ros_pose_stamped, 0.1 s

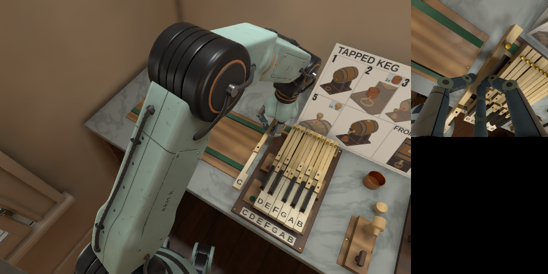R 424 -279 95, -2 5 -100, -36 -93 -4, 6, tips 0 -15 146, 5 8 143, -6 7 143. Base. Camera -52 -169 743, 54 12 -84, 17 -98 -2
pose: {position: {x: 0.4242, y: -0.2790, z: 0.0947}, orientation: {x: -0.983, y: 0.184, z: 0.016, w: 0.023}}
gripper: {position: 0.0060}
thumb: {thumb_x: 0.0000, thumb_y: -0.0148, thumb_z: 0.1456}
index: {index_x: 0.0049, index_y: 0.0075, index_z: 0.1428}
middle: {middle_x: -0.0057, middle_y: 0.0073, middle_z: 0.1427}
base: {forward: 0.0000, left: 0.0000, turn_left: 0.000}

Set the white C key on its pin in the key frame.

pose: {position: {x: 0.4101, y: -0.3127, z: 0.0894}, orientation: {x: -0.982, y: 0.185, z: 0.015, w: 0.022}}
gripper: {position: 0.0133}
thumb: {thumb_x: 0.0000, thumb_y: 0.0098, thumb_z: 0.1309}
index: {index_x: -0.0158, index_y: -0.0087, index_z: 0.1248}
middle: {middle_x: 0.0141, middle_y: -0.0091, middle_z: 0.1251}
base: {forward: -0.0002, left: 0.0000, turn_left: 0.000}
